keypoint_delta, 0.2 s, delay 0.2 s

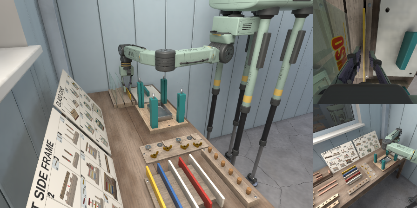R -196 464 1148, -4 100 -1, 94 4 35, 22. Base. Camera 1252, 0 45 89, 100 1 0

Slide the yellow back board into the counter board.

R500500500520500508479499492
